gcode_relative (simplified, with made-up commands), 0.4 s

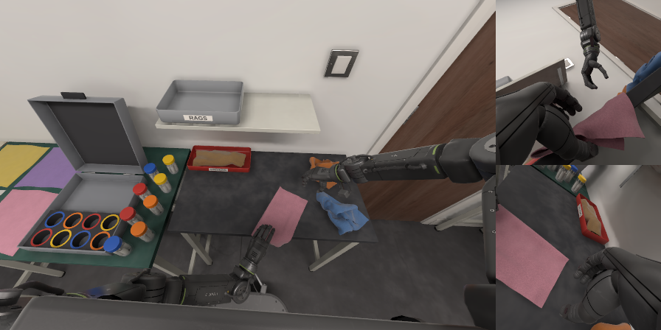R 523 -223 98, 0 1 -100, 51 86 1, 40, tips 13 13 105, 17 66 105, 3 66 105, -11 66 102, -23 68 92. L 360 -65 2, 77 -43 -47, -41 23 -88, 50, tips 13 -9 105, 17 -70 105, 3 -73 105, -10 -70 103, -23 -70 92. Base. Camera 129 3 708, 63 4 -78, 6 -100 0

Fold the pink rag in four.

T1 G91 G1 X0.0 Y0.0 Z0.0 A0.0 B0.0 C0.0 S40.2
T2 G91 G1 X-11.9 Y6.1 Z9.7 A0.0 B0.0 C0.0 S37.0
T2 M100 (thumb) 0.0 -7.2 0.1
T2 M100 (index) -0.1 6.5 0.0
T2 M100 (middle) 0.0 7.0 0.0
T2 M100 (ring) 0.0 10.0 0.1
T2 M100 (little) 0.5 6.8 0.3
